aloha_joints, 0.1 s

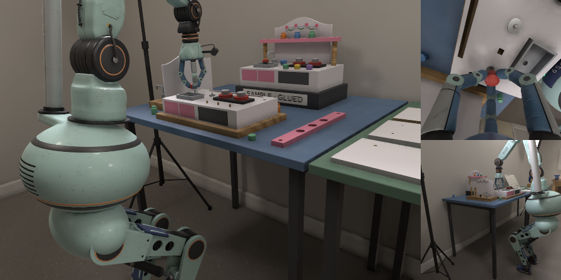R joints -8 1 127 -2 40 -165, 333 47 870, 1 1 -100, -100 10 -1, 20, tips 0 -16 146, 17 10 145, -16 10 146. Torso joints 156. Base. Camera -453 -860 1060, 65 69 -32, 71 -70 -7
[-0.134, 0.023, 2.215, -0.034, 0.700, -2.885, 0.14, 0.000, -0.016, 0.146, 0.017, 0.010, 0.145, -0.016, 0.010, 0.146, 0.156, 0.000, 0.000, 0.000]

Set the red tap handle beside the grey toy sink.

[-0.136, 0.035, 2.213, -0.048, 0.691, -2.871, 0.04, 0.000, 0.002, 0.136, -0.005, -0.003, 0.132, 0.005, -0.004, 0.132, 0.156, 0.000, 0.000, 0.000]
